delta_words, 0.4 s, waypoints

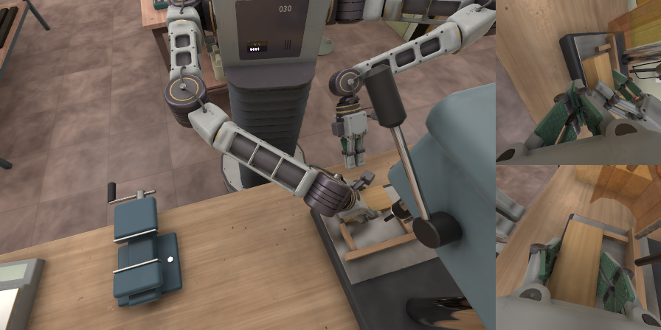R 297 636 242, 65 73 19, 27 1 -96, 69. L 295 618 365, 20 70 -68, 19 -71 -68, 0. Camera 1655, -3 86 51, 100 4 0

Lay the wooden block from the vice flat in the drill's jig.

R left 1 up 2 tipaway 0 open 16 L right 0
